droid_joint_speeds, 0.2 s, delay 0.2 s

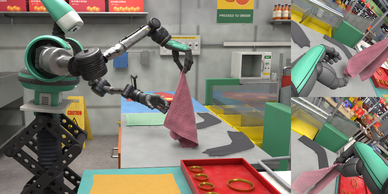R joints 89 53 -61 100 54 -84 47, 604 -249 1134, 17 -3 -99, 98 -13 17, 0, tips 15 41 124, 22 49 125, 7 50 126, -12 47 122, -28 49 110. L joints 43 32 -65 109 -3 -34 130, 517 -90 944, 22 -91 -34, -97 -24 1, 54, tips 15 -12 124, 21 -82 125, 4 -82 125, -12 -82 122, -27 -85 109. Torso joints 263. Base. Camera 350 -1511 1240, 7 98 -17, 100 -7 0

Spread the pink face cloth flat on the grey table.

[0.05, -0.14, -0.06, -0.04, -0.20, -0.29, 0.39, 1.00, 0.000, 0.000, 0.000, 0.000, 0.000, 0.000, 0.000, 0.000, 0.000, 0.000, 0.000, 0.000, 0.000, 0.000, 0.000, -0.26, -0.75, -0.17, -0.28, -0.95, -0.88, 0.27, 0.43, 0.000, 0.000, 0.000, 0.000, 0.000, 0.000, 0.000, 0.000, 0.000, 0.000, 0.000, 0.000, 0.000, 0.000, 0.000, 0.000, 0.000, 0.000, 0.00]
